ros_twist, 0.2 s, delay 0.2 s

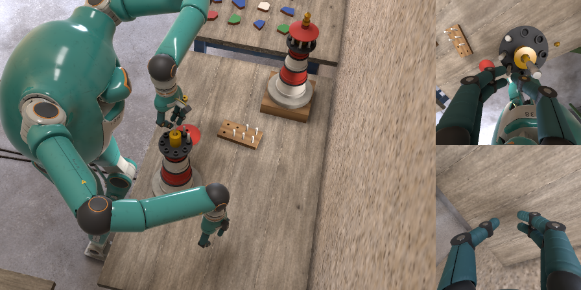R 530 -307 133, 0 0 -100, 37 93 0, 30, tips 0 -24 145, 12 23 146, -12 23 147. L 344 -59 311, 8 5 -100, -50 -86 -8, 6, tips 0 13 146, 12 -11 147, -12 -9 146. Base. Camera 633 -941 1504, -10 57 -82, 97 23 4

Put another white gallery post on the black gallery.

right_twist: {linear: {x: 0.000, y: 0.000, z: 0.000}, angular: {x: 0.00, y: 0.00, z: 0.00}}
right_gripper: {position: 0.029}
right_thumb: {thumb_x: 0.000, thumb_y: 0.000, thumb_z: 0.000}
right_index: {index_x: 0.000, index_y: 0.000, index_z: 0.000}
right_middle: {middle_x: 0.000, middle_y: 0.000, middle_z: 0.000}
left_twist: {linear: {x: 0.031, y: 0.042, z: 0.102}, angular: {x: 0.00, y: 0.00, z: 0.09}}
left_gripper: {position: 0.018}
left_thumb: {thumb_x: 0.000, thumb_y: 0.000, thumb_z: 0.000}
left_index: {index_x: 0.000, index_y: 0.000, index_z: 0.000}
left_middle: {middle_x: 0.000, middle_y: 0.000, middle_z: 0.000}
cmd_vel: {linear: {x: 0.000, y: 0.000}, angular: {z: 0.00}}
